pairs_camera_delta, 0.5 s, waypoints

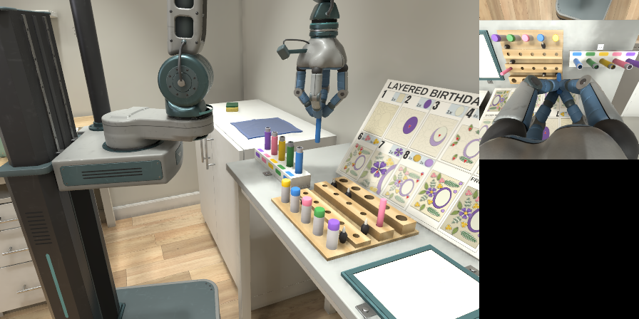R 186 -116 740, 4 93 38, 42 -35 83, 6, tips 0 -12 157, 12 0 157, 0 13 157, -13 0 157. Base. Camera 406, -3 -92 -38

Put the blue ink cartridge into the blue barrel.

position x=-30 y=-23 z=+49 rotation rx=+0.3 ry=-0.3 rz=+0.5 grip=-6 thumb thumb_x=+0 thumb_y=+11 thumb_z=-6 index index_x=-17 index_y=+0 index_z=-9 middle middle_x=+0 middle_y=-18 middle_z=-10 ring ring_x=+16 ring_y=+0 ring_z=-9 | base forward=+0 left=+0 turn_left=+0.0
